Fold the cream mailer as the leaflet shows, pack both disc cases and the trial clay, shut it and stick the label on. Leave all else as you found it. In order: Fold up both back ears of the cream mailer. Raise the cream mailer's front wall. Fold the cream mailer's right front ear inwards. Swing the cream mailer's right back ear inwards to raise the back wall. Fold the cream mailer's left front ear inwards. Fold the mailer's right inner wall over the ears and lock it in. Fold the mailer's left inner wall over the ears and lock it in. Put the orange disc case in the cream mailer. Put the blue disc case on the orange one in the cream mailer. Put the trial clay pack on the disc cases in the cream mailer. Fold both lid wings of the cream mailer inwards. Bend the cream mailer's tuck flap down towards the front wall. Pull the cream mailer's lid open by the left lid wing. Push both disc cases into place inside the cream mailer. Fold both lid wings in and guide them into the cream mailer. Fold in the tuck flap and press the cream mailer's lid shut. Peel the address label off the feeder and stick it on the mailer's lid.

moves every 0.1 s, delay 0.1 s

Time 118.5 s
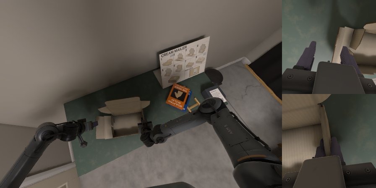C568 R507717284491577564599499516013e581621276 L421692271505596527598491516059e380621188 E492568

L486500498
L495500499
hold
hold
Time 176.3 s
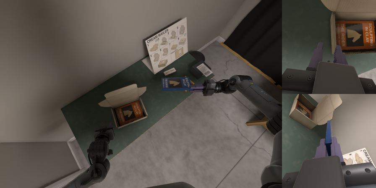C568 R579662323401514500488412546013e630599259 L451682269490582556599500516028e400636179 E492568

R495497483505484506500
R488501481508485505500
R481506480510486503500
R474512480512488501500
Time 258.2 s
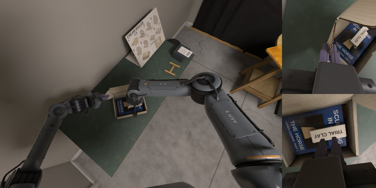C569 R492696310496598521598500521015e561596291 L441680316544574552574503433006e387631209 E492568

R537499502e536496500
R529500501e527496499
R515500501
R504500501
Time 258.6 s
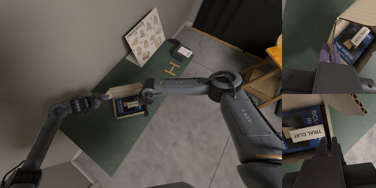C569 R504696311496598521598500521015e572594291 L441680316543574552574503433006e387631209 E492568

hold
hold
R500501501500500501509
R501502503
R502503505500500501500
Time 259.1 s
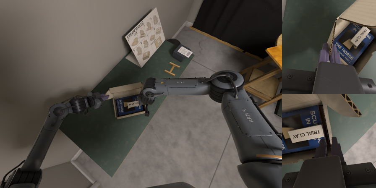C569 R504696311495598521598500521015e574594291 L441681316544574552574503433006e387631209 E492568

R502504506500500502500
R502504506500500502500
R502504506500500502500
R501504505501499502500
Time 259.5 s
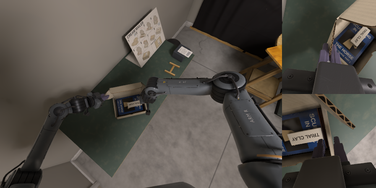C569 R505697313493598520598502521024e575595291 L441681316544574552574503433006e387631209 E492568

R502504504
R500506503
R499510503
R498515503
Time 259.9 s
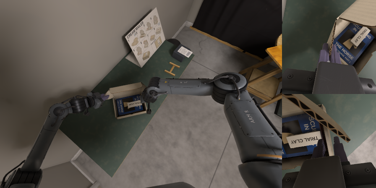C569 R506700315491597521597504522024e576596290 L441681316544574552574503433006e387631209 E492568

R498518503
R499519504
R499518505e492508498
R498517503e492506499
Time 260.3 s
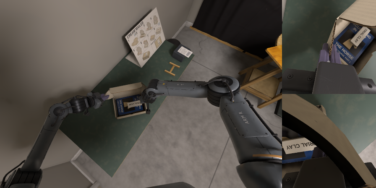C569 R505708317491597521597504522024e572601289 L441681316544574552574503433006e387631209 E492568

R498514503
R499511503
R499508502
R500508501
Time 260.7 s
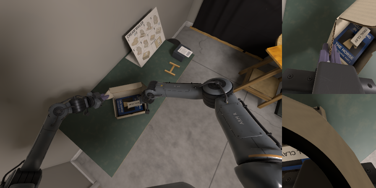C568 R508715320491597521597504524024e573604290 L444681317543574552575503434006e392632209 E492568

R499508501
R499506502
R499504501
hold
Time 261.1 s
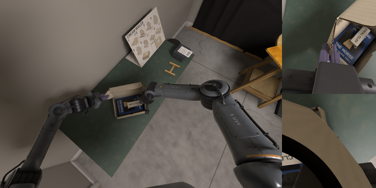C568 R507718320491597521597504524024e572606290 L444682317543574552575503434006e392632209 E492568

R500502500
hold
R499502500
R497502499
R496502499
R496502499
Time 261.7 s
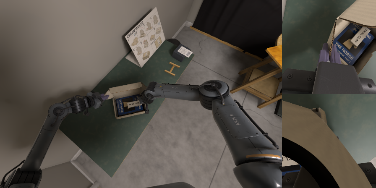C568 R507718320491597521597504524024e571606290 L444682317543574552575503434006e392633209 E492568

R497502499
hold
R498501498
R500498498
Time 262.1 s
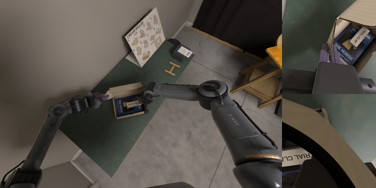C568 R506718320491597521597504524023e571606290 L444682317543574552575503434006e392633209 E492568

R501493497
R503486497
R503480497e510486505
R503476496
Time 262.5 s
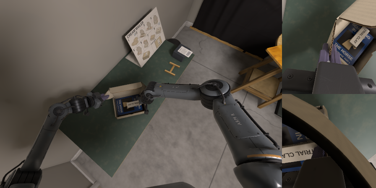C568 R507714319491597521597504524024e574603291 L444681317543574552575503434006e392632209 E492568

R504474495
R502474493499500499500
R501475492499500498500
R499479492500500497500
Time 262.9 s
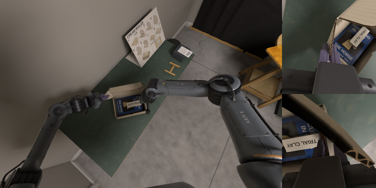C568 R508704317491597521597504524024e578599292 L444682317543574552575503434006e392633209 E492568

R499485492500500497500
R498492495499500498500
hold
hold
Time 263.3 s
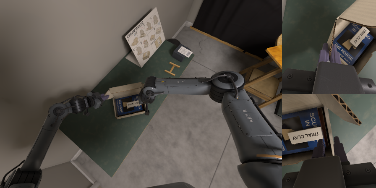C568 R507697314495598520597500524024e577596294 L444682317543574552575503434006e392633209 E492568

R487501499500500500476e486499502
R474502499e473501502
R462502498e464505500
R457503497e458507497
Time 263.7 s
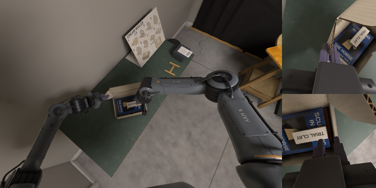C568 R502697313495598520597500524024e571596294 L444682316543574552575503434006e392633209 E492568

R454503497e455505495
R454503498
R455503498
R457504497
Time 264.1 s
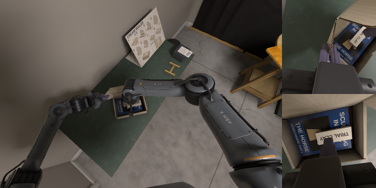C568 R482699312495598520597500524000e552599291 L444682317543574552575503434006e392633209 E492568

R465509498
R475515499
R488522499
R496525500
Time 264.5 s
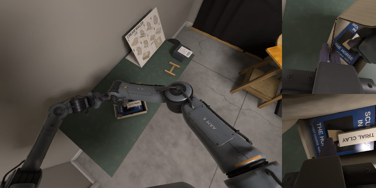C568 R467703311495598520597500523000e535602285 L444682317543574552575503434006e392633209 E492568

R500524500
R500519500
R500513500
R500508500
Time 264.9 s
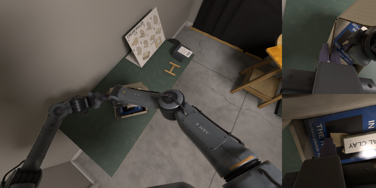C568 R466713311495598520597500523000e531607280 L444682317543574552575503434006e392633209 E492568

R500504501
hold
R501503501e499498500
R503503501
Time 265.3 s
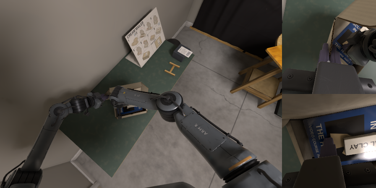C568 R466714311495598520597500524000e530608279 L444682317542574552576503435006e392633209 E492568

R504503501
R506503501
R507503501
hold
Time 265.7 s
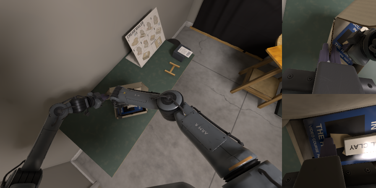C569 R463713310495598520598501522000e528606278 L441681316543574551574503433006e387631210 E492568

R504503500
R503502500
R504498499
R504492498
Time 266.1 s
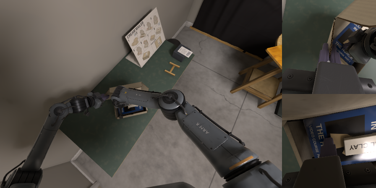C569 R464713311495598520598500522000e529606279 L441681316543574551574503433006e387631210 E492568

R504483494501501500500
R505477491
R508474488502500500500
R509473486e519487513
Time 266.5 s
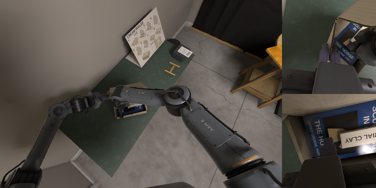C569 R466706308495598521598500521000e534603282 L441680316543574551574503433006e387631210 E492568

R508477487501500500500e514489510
R506483490501500500500e510492507
R503491494
R501497498
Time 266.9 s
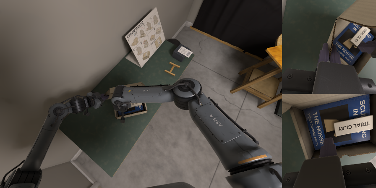C568 R473697303494597524597500523000e544600289 L444682317543574552575503434006e392633209 E492568

hold
hold
R510495501500495502500
R522491501500490504500
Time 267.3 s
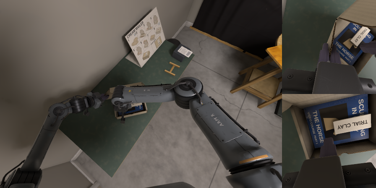C568 R473696303494597523597500524000e545600289 L444682316543574552575503434006e392632209 E492568

R533487502500486505500
R537485501500483506500e560484510
R539483501500482507500e565480506
R540483500500483507500e566483499
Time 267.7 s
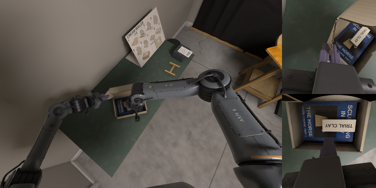C568 R488690304481596521589508545000e566595294 L444682316543574552575503434006e392633209 E492568

R539484500500483508500e564483493
R538485501500482508500
R537484502501482507500
R536485502502483507500
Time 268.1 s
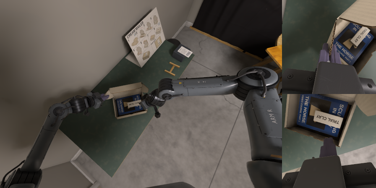C569 R502682303465593515573517566000e590586289 L441680316544574552574503433006e387631209 E492568

R534486503502483507500
R532487504502482507500
R529489506503482507500e531487481
R526491508503483506500
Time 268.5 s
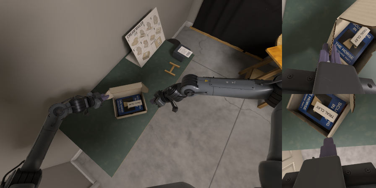C569 R517676304453588507551521584000e611580280 L441680316544574552574503433006e387631209 E492568

R522492510504483506500
R518495513504482505500
R512499515505482504500
R506501519506483504500
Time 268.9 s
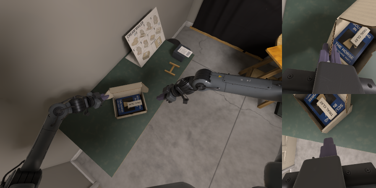C568 R529674311445583497523519595000e623578278 L444682317543574552575503434006e392633209 E492568

R500505522507483502500
R494508526507483501500
R487511528507483500500e467500523
R484514529508483499500
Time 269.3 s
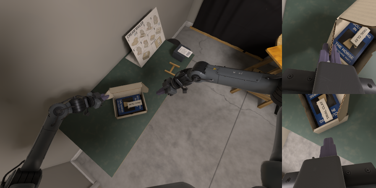C568 R528677321443582491497509600000e616578282 L444682317543574552575503434006e392633209 E492568

R483513527507485499500
R487512520505489499500
R492506512503495499500
R498502504
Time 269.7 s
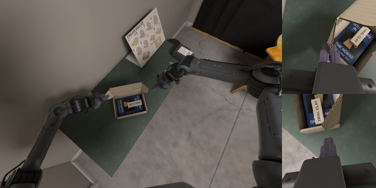C569 R518681330447584488478500598000e595578289 L441681316543574552574503433006e387631209 E492568

hold
R501500500500500500500
hold
hold
R493500499 L501500499499495500500
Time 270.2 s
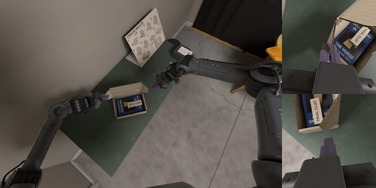C569 R518681330447584488478500598000e595578289 L441681316543574552574503433006e387631209 E492568

R486500498 L502500498500490500500
R483500496 L504500497501486500500
R483500495 L504500497501484499500
R486500495 L505500498501482499500
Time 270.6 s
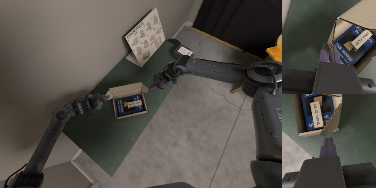C569 R512681329447584488478500598000e592579290 L442681315534573559584503447006e390635203 E492568

R490500495 L505500498501482499500
R492501495 L506500497502482499500
R492501494 L506500497502483499500
R493501494 L506501497503483499500
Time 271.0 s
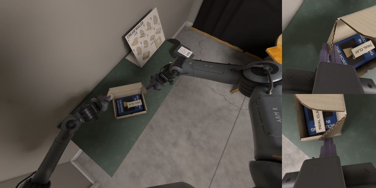C569 R508681327447584488478500598000e591580290 L444681314517572568596503472006e396639196 E492568

R494501495 L506501498503482500500
R494501494 L507501497503482499500
R495502494e498498501 L507501498504483499500
R494502494e498498501 L506501498504483499500
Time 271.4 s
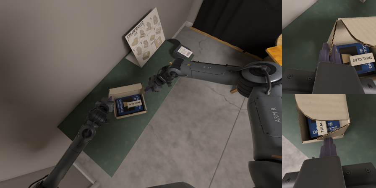C569 R505682324447584488478500598000e590580291 L447681312499568573600502499006e401642196 E492568

R495502495 L506501498504483499500
R495501495 L506501498504486499500
R496501495 L505501498504489500500
R498503494 L504502497505494501500
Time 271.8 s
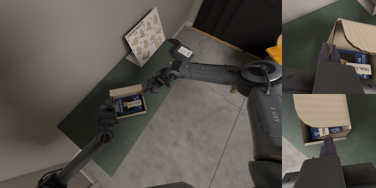C568 R507683323447584487477500597000e593582293 L452683312483564575597500522006e411646201 E492568

R500505494 L503503496507499502500
R501506493 L502505494510501502500
R501507492 L503506493512501503500
R502508491 L504506492512500503500
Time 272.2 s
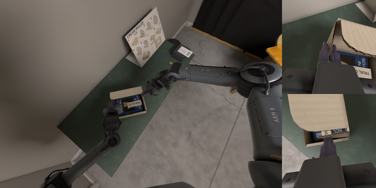C568 R507686320447584487477500597000e595583293 L453685309478554581596499528006e415647199 E492568

R502508491 L503506493512500503500
R502507492 L503505494511501503500
R501505494 L502504495508501503500
R500503497 L502502498505501501500
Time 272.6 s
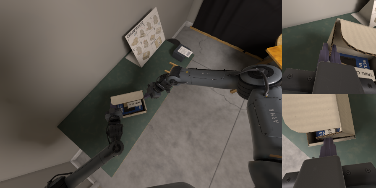C568 R508689317447584487477500597000e596585292 L454687306475540588596498528006e416648196 E492568

hold
hold
L501500500500500501500
hold
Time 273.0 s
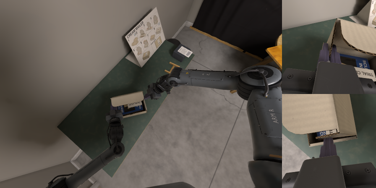C568 R508689316447584487477500597000e596585292 L454688306476536590596498527006e417648196 E492568

hold
R500503498 L501501499503501501500
R501506496 L501503498506501501500e502500501
R501507495 L502506495509501502500
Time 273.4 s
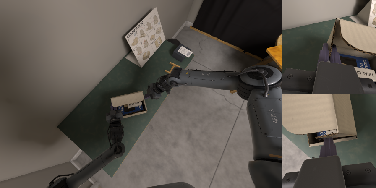C568 R508690316447584487477500597000e596586292 L454688306475535590596498527006e417648196 E492568

R501507496 L502507495510501503500
R502508495 L502507495510501504500
R502508495 L502508495510501504500
R501508496 L501507495509501503500
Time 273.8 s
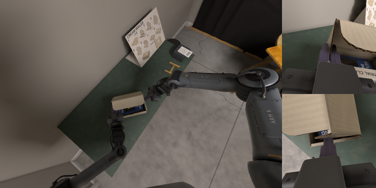C568 R509694314447584487477500597000e596588291 L454692303475518595597499526006e421650195 E492568

R501507497 L501506497506502502526
R500504498 L500504499503501501500
L500502500
hold
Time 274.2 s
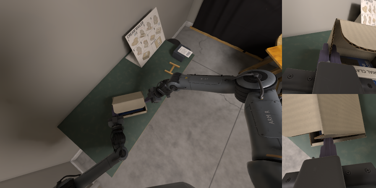C568 R509696312447584487477500597000e596589291 L455694302476509597597500524006e423650195 E492568

hold
hold
R501500500 L500500498
R508500502 L501499491
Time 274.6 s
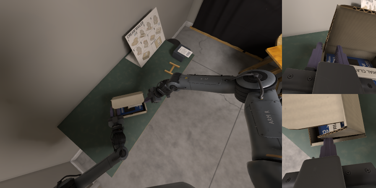C568 R509696312447584487477500597000e596589291 L455694302476509597597499524032e423650195 E492568

R516499503500500500540 L503498483500501501500
R520492502502500498540 L505498476
R518482500504501496540 L505498472499501501500e498498477
R512469496507502494540e518473497 L505497472499502502500e498497472
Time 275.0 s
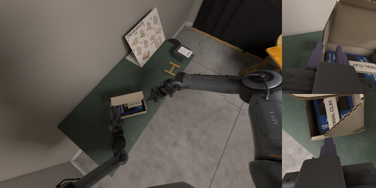C568 R516693313449585489477498597000e603585289 L456693294477510597597501523032e422650188 E492568

R504458490509502493540e515467498 L503498474499504503500e495495473
R496452488509502492540 L498500480498507506500
R490453487509502491540 L493501487497510508468
R481459487511502489532 L490502493495512509500
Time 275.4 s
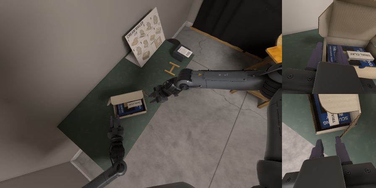C568 R517677310457590501479489597038e607574288 L458693284483511598598506517032e418647180 E492568

R474467486512502488500 L490503496492513508500
R464480488512503488500e437478523 L489502497490514507500
R457493490511503487500 L488501496489514507500
R452504491510503488500 L485501495489514506500
